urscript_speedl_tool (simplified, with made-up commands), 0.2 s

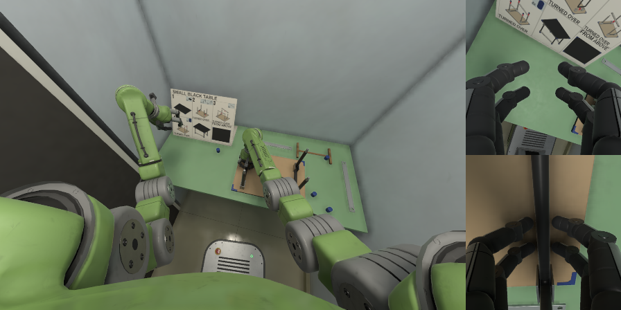R 85 800 469, -3 100 -1, -97 -2 24, 21, tips 18 -19 146, 18 18 146, -18 18 146, -18 -19 146. L -281 525 538, 15 87 48, 95 -26 17, 33, tips 19 25 146, 18 -25 147, -18 -25 146, -18 25 146. Base. Camera 831, 0 83 56, 100 0 0

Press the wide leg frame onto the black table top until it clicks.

right: speedl(in_tool([0.000, -0.001, -0.020, 0.00, 0.00, 0.00]), a=5)
right: rq_move(227)
right: set_thumb([0.000, 0.016, 0.000])
right: set_index([0.000, -0.032, 0.000])
right: set_middle([0.000, -0.022, 0.000])
right: set_ring([0.000, 0.027, 0.000])
left: speedl(in_tool([0.000, 0.000, 0.000, 0.00, 0.00, 0.00]), a=5)
left: rq_move(187)
left: set_thumb([0.000, 0.000, 0.000])
left: set_index([0.000, 0.000, 0.000])
left: set_middle([0.000, 0.000, 0.000])
left: set_ring([0.000, 0.000, 0.000])
set_base([0.000, 0.000, 0.00])
